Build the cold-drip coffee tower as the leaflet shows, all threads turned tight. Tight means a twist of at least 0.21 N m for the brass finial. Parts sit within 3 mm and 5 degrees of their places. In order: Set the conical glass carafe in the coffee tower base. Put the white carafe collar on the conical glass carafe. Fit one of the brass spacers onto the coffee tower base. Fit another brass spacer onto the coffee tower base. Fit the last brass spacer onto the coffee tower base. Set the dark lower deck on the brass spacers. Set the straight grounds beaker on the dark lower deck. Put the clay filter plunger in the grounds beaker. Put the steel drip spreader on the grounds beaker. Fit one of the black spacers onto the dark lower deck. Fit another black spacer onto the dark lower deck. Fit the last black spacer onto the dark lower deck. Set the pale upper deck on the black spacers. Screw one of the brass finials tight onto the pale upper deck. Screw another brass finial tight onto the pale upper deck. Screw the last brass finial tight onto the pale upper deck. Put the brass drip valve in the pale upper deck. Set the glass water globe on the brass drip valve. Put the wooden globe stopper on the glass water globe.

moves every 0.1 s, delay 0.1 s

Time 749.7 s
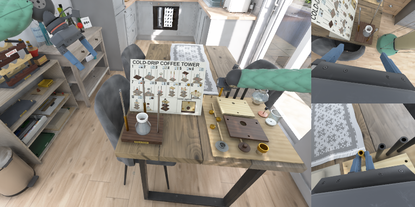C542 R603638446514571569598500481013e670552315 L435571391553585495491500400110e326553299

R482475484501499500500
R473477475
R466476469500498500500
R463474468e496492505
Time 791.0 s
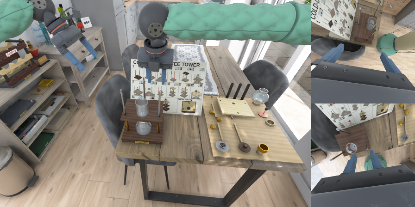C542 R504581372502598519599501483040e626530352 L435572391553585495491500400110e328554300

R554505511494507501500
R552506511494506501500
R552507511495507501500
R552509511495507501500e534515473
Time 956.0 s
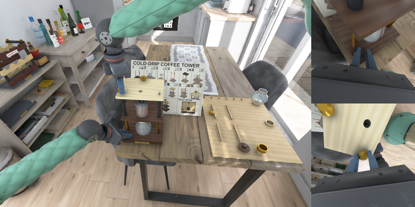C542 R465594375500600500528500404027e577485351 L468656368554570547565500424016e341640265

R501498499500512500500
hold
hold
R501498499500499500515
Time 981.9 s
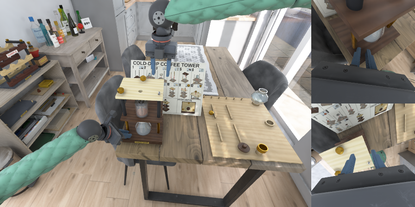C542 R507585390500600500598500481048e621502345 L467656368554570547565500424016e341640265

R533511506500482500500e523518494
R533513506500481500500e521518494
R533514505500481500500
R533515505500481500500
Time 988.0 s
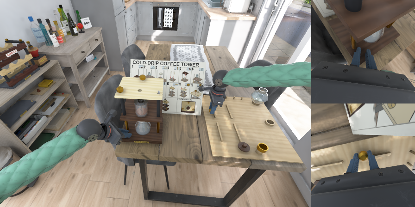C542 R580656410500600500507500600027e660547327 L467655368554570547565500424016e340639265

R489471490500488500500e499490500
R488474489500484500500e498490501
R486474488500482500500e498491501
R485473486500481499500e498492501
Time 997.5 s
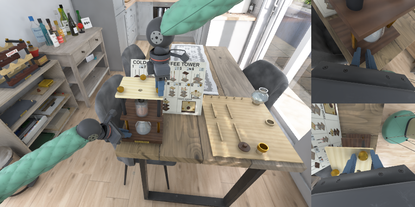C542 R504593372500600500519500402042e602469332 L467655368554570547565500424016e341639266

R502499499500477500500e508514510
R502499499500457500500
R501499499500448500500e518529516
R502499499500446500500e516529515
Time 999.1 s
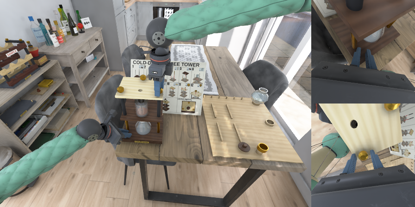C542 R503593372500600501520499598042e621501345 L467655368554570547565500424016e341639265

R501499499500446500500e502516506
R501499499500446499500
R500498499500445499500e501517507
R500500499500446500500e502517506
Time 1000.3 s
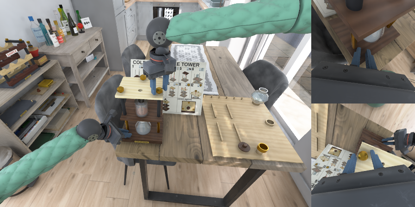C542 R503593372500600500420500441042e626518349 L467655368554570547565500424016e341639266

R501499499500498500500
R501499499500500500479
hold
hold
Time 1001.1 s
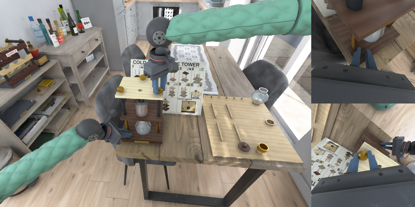C542 R503593372500600500424500435027e626519349 L467655368554570547565500424016e340639265

R500499499501549500500e496492500
R500499499501552501500e496488498
R500499499500552501500
R501499499500551500500e495490499
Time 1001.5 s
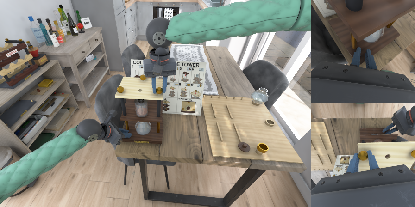C542 R503593372500600501400500506027e625514348 L467655368554570547565500424016e340639265

R501499499500552500500
R500499499500552500500e494491500
R500499499500553501500e494489499
R500499499501551501500
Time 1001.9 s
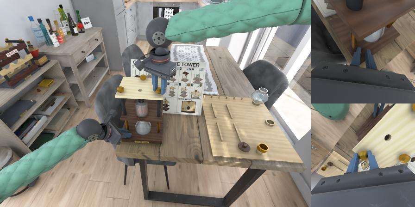C542 R503593372500600501434500575027e623508347 L467655368554570547565500424016e341639265

R501499499500551500500e493489499
R501499499500551500500
R501499499500552500500e492487498
R501499499500552500500
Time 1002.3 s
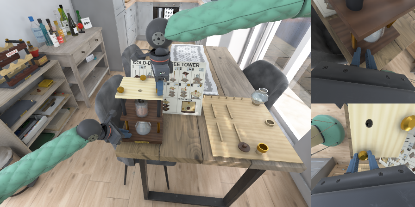C542 R503594372501600501494499600027e622504346 L467655368554570547565500424016e341639265

R501499499501553500500e491486497
R501499499501552500500
R501499499501553500500e490485497
R501499499501552501500e488484497
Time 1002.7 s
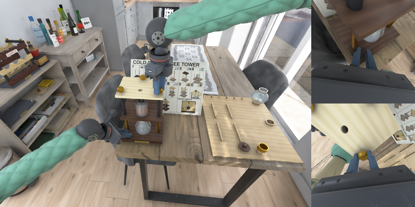C542 R504593372501600500566499575027e619497343 L467655368554570547565500424016e341639266

R501499499500551501500
R501499499500552500500e489483496
R501499499500551500500
R500499499500553500500e485481495
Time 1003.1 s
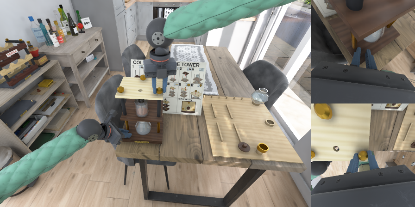C542 R503594372501600500600499497027e614487340 L467655368554570547565500424016e341639266

R500499499500552500500
R500499499501551500500e484481494
R501499499501552500500e482479493
R500499499500552500500
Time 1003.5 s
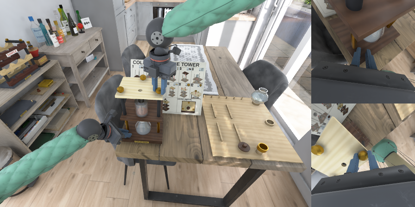C542 R503593372500600500576500435027e610480337 L467655368554570547565500424016e340639266

R500499499500552501500e479479492
R500498499501548501500
R500498499501530500500
R501498499500511500500
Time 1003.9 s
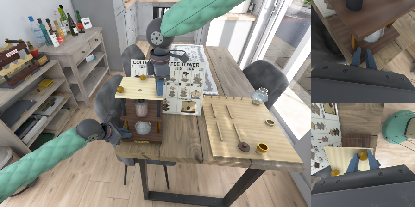C542 R503594372500600500510500401027e602469332 L467655368554570547565500424016e341639266

hold
hold
hold
hold
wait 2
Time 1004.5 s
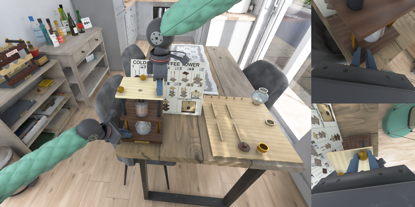C542 R504594372500600500501500400027e601468331 L467655368554570547565500424016e341639266

R500497499500500500515
hold
hold
hold
R502500499500488500500
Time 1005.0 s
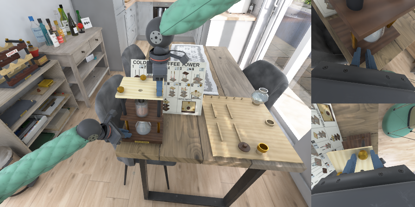C542 R503593372500600500501500400042e601468331 L467655368554570547565500424016e341639266

R502500499500468500500e512520512
R501500499500454500500
R501499499500449500500e517528516
R501499499500448500500
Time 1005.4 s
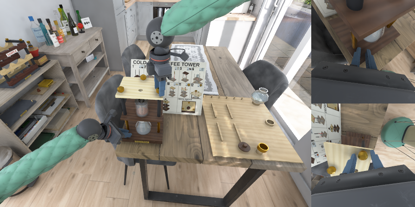C542 R504593372501600500549500413042e608476336 L467655368554570547565500424016e341639266

R501499499500448500500e513526514
R501499499500448500500
R501499499500448500500e510525512
R501500499500449500500
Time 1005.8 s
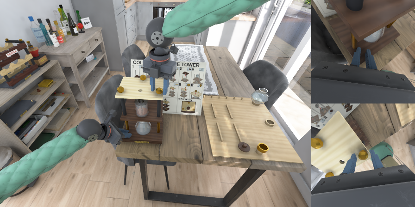C542 R503593372500600500593500464042e613484339 L467655368554570547565500424016e341639265

R501499499500448500500e507523510
R501499499500449499500
R501499499500447499500e504521510
R501499500500448500500
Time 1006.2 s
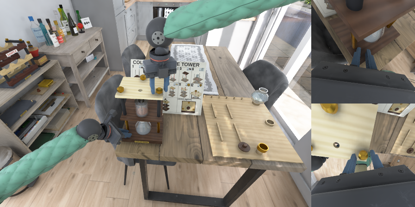C542 R503593372501600501592499539042e617493342 L467655368554570547565500424016e341639266

R501499499500448500500e506520508
R501499499500448500500
R500499499500448500500e503517507
R501500499500448499500
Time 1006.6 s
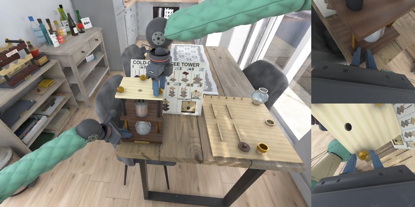C542 R503593372500600501539499592042e621500344 L467655368554570547565500424016e341639265

R501499499500449499500e503515506
R501499499500448500500
R501499499500447500500e503517506
R501499499500448500500
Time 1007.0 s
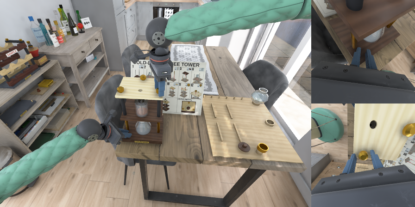C542 R504593372500600501463499593042e623507346 L467655368554570547565500424016e341639265

R501499499500447500500e501515505
R500499499500448500500
R500499499500449499500e500515506
R501499499500448500500e500514505
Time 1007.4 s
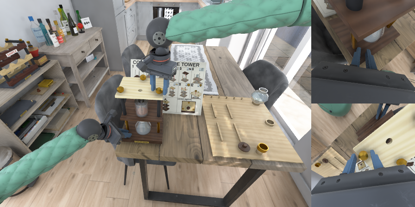C542 R503593372500600501409500541042e625512348 L467655368554570547565500424016e340639265

R501499499500448500500
R501499499500448500500e501513504
R501499499500448500500
R500499499500460500500
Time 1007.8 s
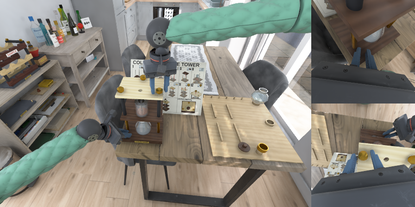C542 R503593372500600500410500456042e626519349 L467655368554570547565500424016e340639265

R500499499500480500500
R501499499500495500500
hold
R501499499500500500479
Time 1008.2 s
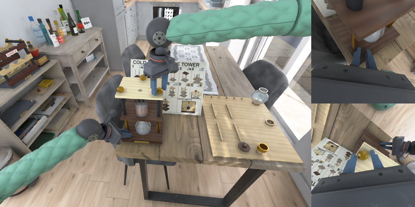C542 R503593372500600500426500433042e626520349 L467655368554570547565500424016e341639265

hold
hold
hold
R500499499500512500500e497497501
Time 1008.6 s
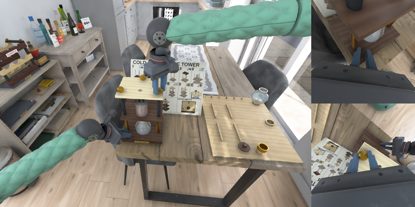C542 R504593372500600500426500433027e626520349 L467655368554570547565500424016e340639265

R500499499500533500493
R500499499500547500504e496492500
R500499499500551500500
R500499500501552500500e496489499
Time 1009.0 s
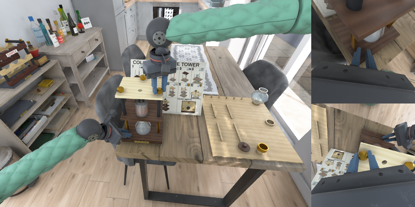C542 R503593372500600500405500469027e626517349 L467655368554570547565500424016e340639265

R500499500501551501500
R501499500501551500500e495490499
R501499500500552500500e494489499
R501499499500552501500
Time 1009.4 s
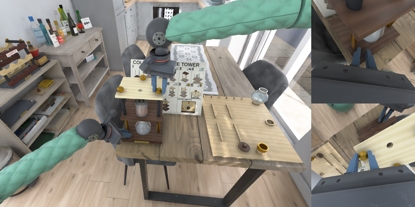C542 R503593372500600501410500544027e624512348 L467655368554570547565500424016e340639266

R501499499500552501500e494488498
R501499499500552500500
R501499499501552500500
R501499499501551500500e493489499
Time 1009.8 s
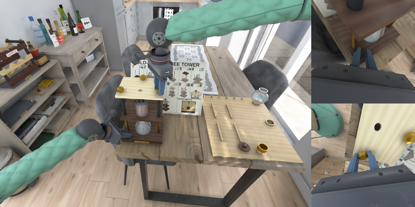C542 R503594372500600500467500595027e623506346 L467655368554570547565500424016e341639266

R501499499500552500500e491485498
R501499499500552500500
R501499499500551500500e492488498
R501499499500553501500
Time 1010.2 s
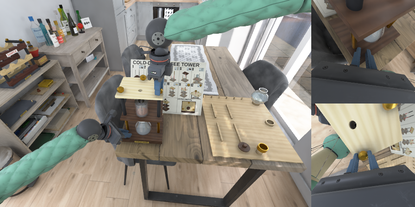C542 R503594372501600501542499591027e620500345 L467655368554570547565500424016e341639265

R501499498500552500500e490485497
R501499498500553500500
R501499498500552500500e489483496
R501499498500552500500
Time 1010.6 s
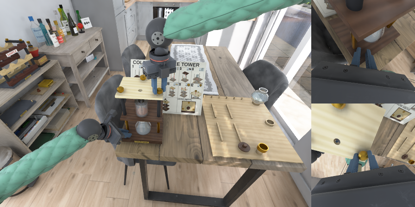C542 R503594372501600500594499535027e617493342 L467655368554570547565500424016e341639265

R501499498500552500500e487482496
R501499498500552500500
R500498498500552500500e484481494
R500498498500552500500
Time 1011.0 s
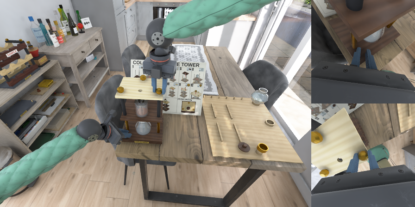C542 R504594372500600500591500459027e613485339 L467655368554570547565500424016e341639265

R500498498501552500500e481480493
R500498498501551500500e479478493
R500498498500551500500e478478492
R500498499500539501500
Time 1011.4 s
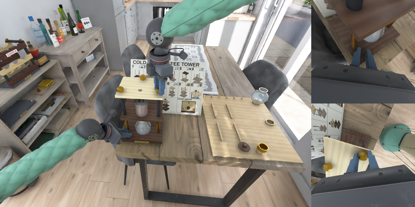C542 R504594372501600500535500406027e606474334 L467655368554570547565500424016e340639265

R500498499500520501500
hold
hold
R500498499500500500515
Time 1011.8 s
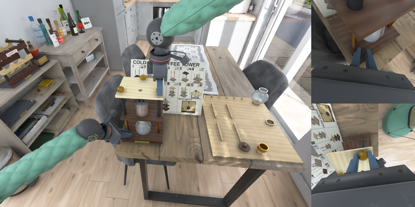C542 R504594372500600500500500400027e602469332 L467655368554570547565500424016e341639266

hold
hold
hold
R501499499500496500500
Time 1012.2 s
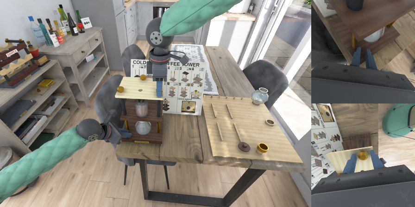C542 R503593372501600500499500400042e601469332 L467655368554570547565500424016e341639266

R502499499500478500500e508514510
R502499499500459500500
R502500499500450500500e517528516
R502500499499448500500e515528514
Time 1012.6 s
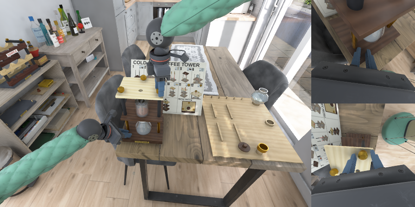C542 R504594372501600500540500408042e608476336 L468655368554570547565500424016e341640266

R501499499500448500500
R500499499500447500500e513526513
R500499499500447500500
R501499499500447500500e509524512
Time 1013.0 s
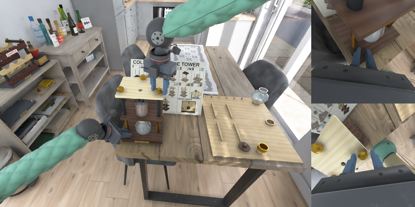C542 R503593372501600500593500464042e614486340 L467655368554570547565500424016e341639265

R501499499500449500500
R501499499500448500500e506523510
R501500499500449499500
R501499500500447499500e505520509
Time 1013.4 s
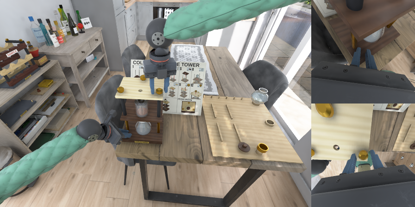C542 R503594372500600501592499539042e618495343 L467655368554570547565500424016e341639265

R501499500499448500500
R501499499500449500500e505519507
R501499499500449500500
R501499499500448500500e503516506
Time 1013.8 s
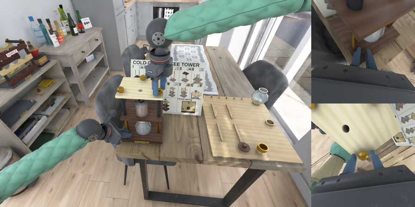C542 R503594372500600501546499589042e621500344 L467655368554570547565500424016e341639265

R501499499500447500500
R500499499500448500500e502516506
R501500499500449500500
R500499499500449500500e502516506
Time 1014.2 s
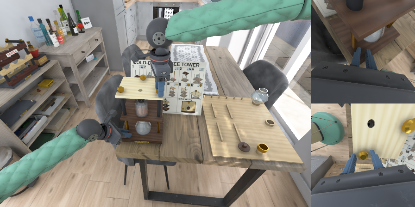C542 R503594372500600501470500596042e623506346 L467655368554570547565500424016e341639265

R501499499500447499500
R501498499500447500500e501514505
R501500499500448500500
R501499499500447500500e501514505
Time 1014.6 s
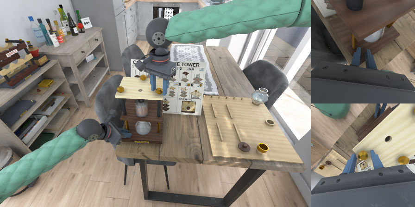C542 R504593372500600500408500539042e625514348 L467655368554570547565500424016e341639265

R501499499500448500500
R500498499500447500500e501512504
R500500499500448500500
R500499499500452500500e500513504
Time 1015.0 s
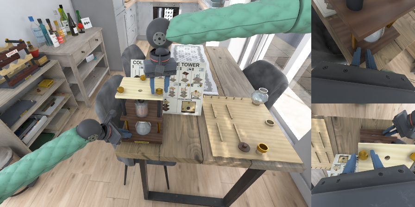C542 R503594372500600500404500471042e626517349 L467655368554570547565500424016e340639265

R501499499500469500500
hold
hold
R501499499500500500478
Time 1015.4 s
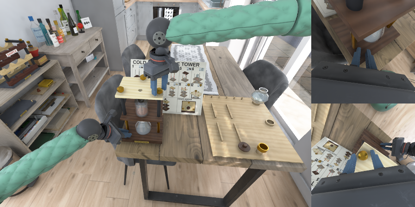C542 R503593372500600500427500432042e626520349 L467655368554570547565500424016e340639265

hold
hold
hold
R500499499500504500500
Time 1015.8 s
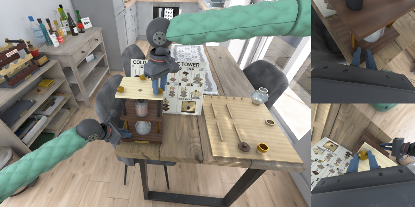C542 R504593372500600500427500432027e626520349 L467655368554570547565500424016e341639265

R500499499500522500500
R500499499500541500500e497492500
R500499499500550500504
R500499499501551500500e497490499
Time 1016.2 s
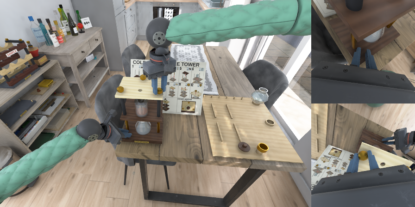C542 R503594372500600500409500458027e626518349 L467655368554570547565500424016e340639265

R500499499501552500500
R500499499500552500500e494491500
R501499499500552501500
R501499499500552501500e494491499
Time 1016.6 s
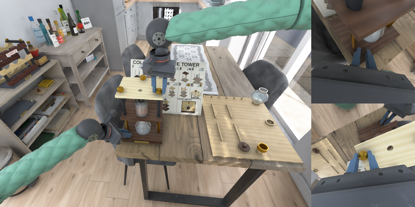C542 R503594372500600500406500534027e624513348 L467655368554570547565500424016e340639265

R501499499500551500500
R501499499500552500500e493488499
R501499499500552500500
R501499499500552500500e492489499
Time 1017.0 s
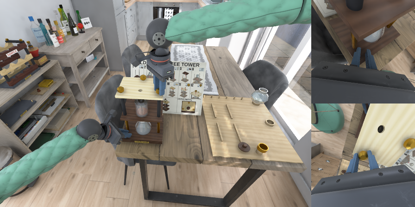C542 R503594372500600500456500590027e623508347 L467655368554570547565500424016e341639265

R501499499501553500500
R501499499501553500500e491486498
R501499499500553500500
R501499499500553500500e491485497
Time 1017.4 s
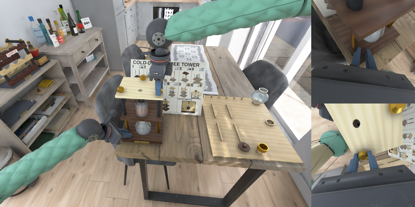C542 R503594372500600501532499595027e621502345 L467655368554570547565500424016e341639265

R501499499500551500500
R501499499500551500500e490485497
R501499499500552500500
R501499499500552500500e489484497
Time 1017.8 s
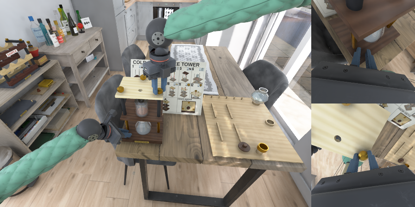C542 R503594372501600500589499545027e618495343 L467655368554570547565500424016e341639266

R501499499501553500500
R500499498501552500500e487482496
R500499498500553500500e486481495
R500498498500552501500
